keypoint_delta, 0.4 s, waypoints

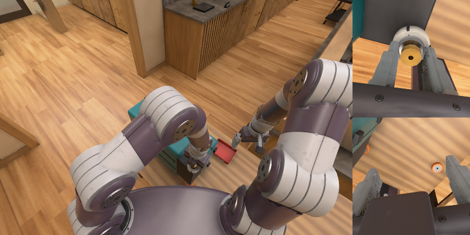R 308 651 327, 0 100 -1, 100 0 0, 94. L 81 710 265, -1 100 0, 80 1 -60, 35. Base. Camera 1040, 0 80 60, 100 0 0

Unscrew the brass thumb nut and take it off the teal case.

R499501500501499501501499500 L500501500472499521527500479 B500500500
